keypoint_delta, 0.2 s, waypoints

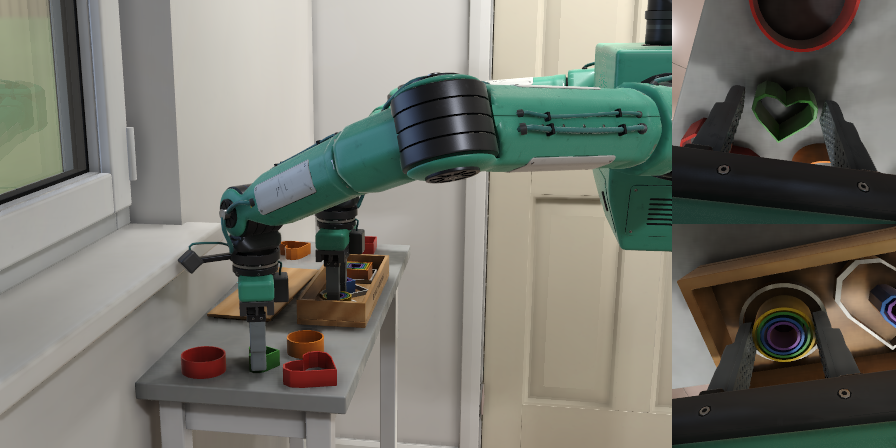R -3 448 1383, 0 100 0, 19 0 98, 46. L -116 460 1170, 0 100 1, -10 -1 99, 60. Base. Camera 484, 0 23 97, 100 1 0

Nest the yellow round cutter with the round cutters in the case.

R500500500497500486502500516 L500500500502501480498501518 B500500500
